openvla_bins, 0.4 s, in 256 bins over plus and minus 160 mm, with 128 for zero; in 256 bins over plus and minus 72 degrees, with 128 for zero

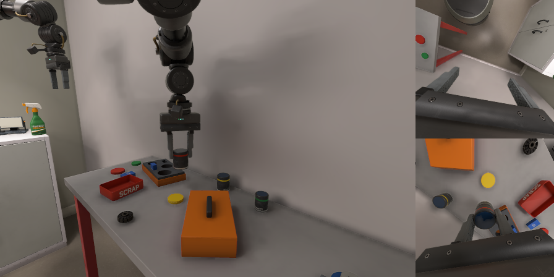R -81 45 591, -1 98 22, -96 5 -28, 44. L -650 -231 873, -1 98 22, -82 -13 55, 110. Base. Camera 289, 1 -98 -22

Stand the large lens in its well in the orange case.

88 131 165 128 148 132 88 128 128 128 128 128 128 255 128 128 128
